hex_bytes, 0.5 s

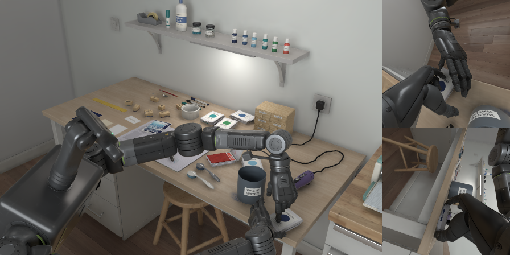R 258 849 913, 72 49 49, -53 -6 85, 87, tips 18 5 125, 23 91 128, 4 124 121, -15 127 113, -35 116 93. L 264 815 961, -2 95 30, -16 -30 94, 58, tips 15 3 124, 15 -96 125, 6 -43 74, -10 -40 66, -21 -39 60. Camera 864, 0 48 88, 100 0 0

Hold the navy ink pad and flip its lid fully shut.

8008027F98008008003F68008008008008008008008008008008008008008008007FE7F88228047FA8016368008008007FC7F3804800800800800800800800800800
